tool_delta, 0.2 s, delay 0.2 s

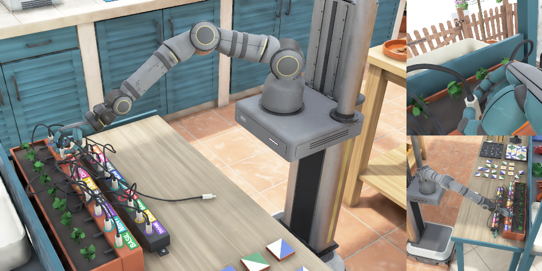R -387 729 1029, -22 54 -82, -97 0 25, 3, tips 15 28 91, 16 49 92, 6 38 52. Base. Camera 841, 0 54 84, 100 0 0

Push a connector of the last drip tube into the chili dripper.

R498492516500498500497t501508497i501492496m500500500 B500500500
